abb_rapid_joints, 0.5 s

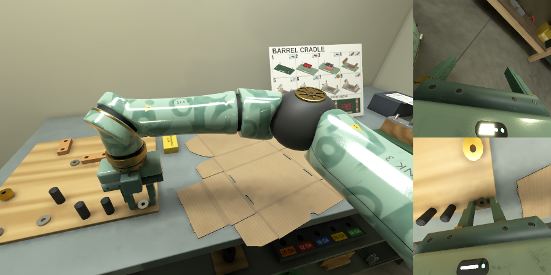R joints 113 1 -95 79 -115 105 44, 521 53 876, 0 0 -100, 1 -100 0, 34. L joints -1 26 -47 36 78 -77 45, -113 357 383, -86 -8 -51, -27 91 31, 110. Torso joints 184. Base. Head -14 34. Camera 224 -22 1234, 80 -20 -56, -25 -97 0
T_ROB_R: MoveAbsJ [113.1,1.4,-95.0,79.2,-115.2,105.2,43.6], vmax, fine, tool0;
T_ROB_R: g_MoveTo 34.4;
T_ROB_L: MoveAbsJ [-1.3,26.0,-46.8,35.9,78.1,-77.4,45.4], vmax, fine, tool0;
T_ROB_L: g_MoveTo 110.0;
Set_torso [184.4];
Set_base [0.0,0.0,0.0];
Set_head [-14.2,34.3];

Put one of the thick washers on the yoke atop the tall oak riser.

T_ROB_R: MoveAbsJ [112.6,1.4,-95.1,79.3,-115.3,104.7,43.8], vmax, fine, tool0;
T_ROB_R: g_MoveTo 0.4;
Set_base [-0.1,0.1,0.0];
